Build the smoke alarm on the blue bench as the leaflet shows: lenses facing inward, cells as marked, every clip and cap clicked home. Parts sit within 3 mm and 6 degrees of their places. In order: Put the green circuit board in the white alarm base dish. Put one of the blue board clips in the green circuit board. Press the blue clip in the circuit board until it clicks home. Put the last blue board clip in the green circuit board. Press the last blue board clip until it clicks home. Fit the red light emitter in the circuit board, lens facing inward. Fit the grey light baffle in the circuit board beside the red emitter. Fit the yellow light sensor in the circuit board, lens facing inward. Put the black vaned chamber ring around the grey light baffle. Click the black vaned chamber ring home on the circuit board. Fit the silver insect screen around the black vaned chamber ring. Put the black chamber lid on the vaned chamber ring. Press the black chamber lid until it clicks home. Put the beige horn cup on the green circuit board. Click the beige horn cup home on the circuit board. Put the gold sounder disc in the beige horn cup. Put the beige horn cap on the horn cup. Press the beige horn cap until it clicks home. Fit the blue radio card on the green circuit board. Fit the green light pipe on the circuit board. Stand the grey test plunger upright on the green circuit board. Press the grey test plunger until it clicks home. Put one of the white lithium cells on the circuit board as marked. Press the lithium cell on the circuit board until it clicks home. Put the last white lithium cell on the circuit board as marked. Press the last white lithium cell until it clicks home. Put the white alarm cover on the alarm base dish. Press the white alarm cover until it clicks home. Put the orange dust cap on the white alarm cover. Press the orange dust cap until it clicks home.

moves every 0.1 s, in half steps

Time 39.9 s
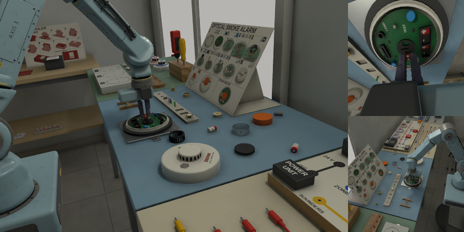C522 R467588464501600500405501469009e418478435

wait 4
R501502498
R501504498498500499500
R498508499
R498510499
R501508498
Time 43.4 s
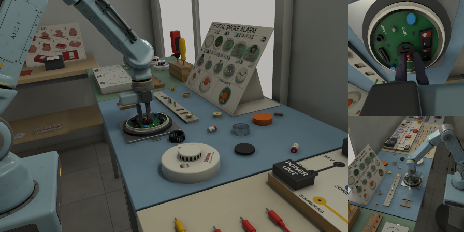C522 R467590464501600498405501469015e419479437

R500496500
R502482501
R505466511500498500508
R514462542
R522470572500498500500
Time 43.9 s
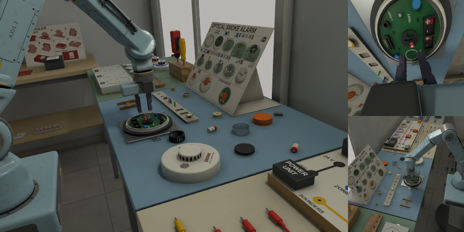C522 R469584470501600498405501468023e417478437

R526484590502498501500
R528494599
R529502597501498498500
R527504596501496498500
R528504594
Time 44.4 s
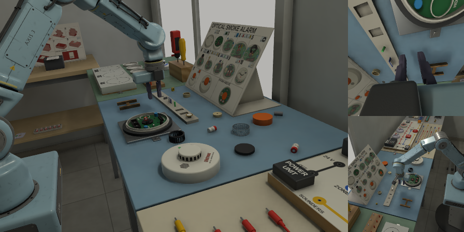C522 R477582496501600499406501466023e422488450

R529504597502498501500
R526504590502498501500
R524508583
R520514568503498500500
R515518548
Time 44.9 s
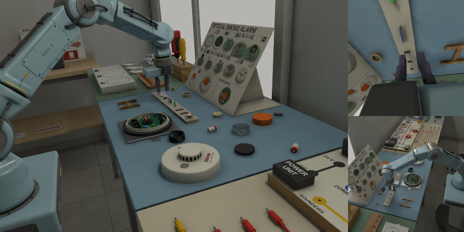C522 R483585517501600500407501464023e428504463

R509520526
R503522512
R500514503
R500508500
hold
